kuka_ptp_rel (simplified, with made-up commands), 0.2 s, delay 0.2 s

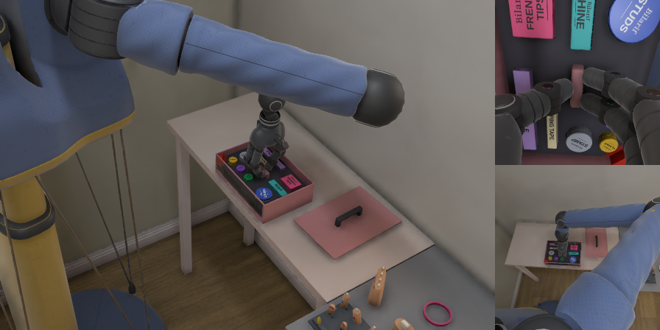R joints 73 48 -109 117 -63 -24 -18, 553 -227 82, 1 5 -100, -99 13 -1, 7, tips 0 -16 176, 15 14 178, -15 14 178. Torso joints 928. Camera -453 -1245 1325, 51 56 -65, 76 -65 4

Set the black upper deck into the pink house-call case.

PTP_REL {A1 0.10, A2 0.31, A3 0.05, A4 0.14, A5 -0.04, A6 0.10, A7 -0.17}
GRIP(0.0)
